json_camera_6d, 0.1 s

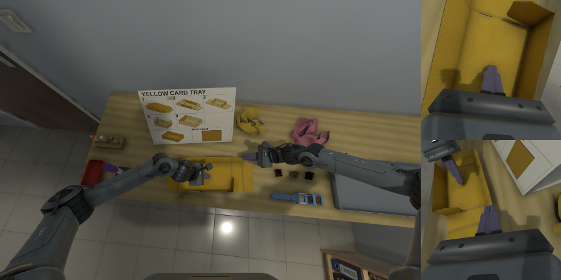R 168 83 796, -76 13 64, 14 -92 36, 0. L -17 180 820, 47 28 84, 7 93 -35, 0. Base. Head 0 69. Camera 1629, 0 -36 -93
{"right": {"position": [0.168, 0.083, 0.796], "rotation": [-0.636, -0.360, -0.682, 0.142, -0.924, 0.355], "gripper": 0.000}, "left": {"position": [-0.017, 0.180, 0.820], "rotation": [0.881, -0.223, -0.418, 0.069, 0.933, -0.353], "gripper": 0.000}, "base": [0.000, 0.000, 0.000], "head": [-0.001, 1.200]}

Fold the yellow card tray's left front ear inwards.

{"right": {"position": [0.168, 0.054, 0.832], "rotation": [-0.631, -0.392, -0.669, 0.193, -0.915, 0.354], "gripper": 0.005}, "left": {"position": [-0.016, 0.184, 0.824], "rotation": [0.880, -0.227, -0.417, 0.071, 0.931, -0.357], "gripper": 0.000}, "base": [0.000, 0.000, 0.000], "head": [-0.001, 1.200]}
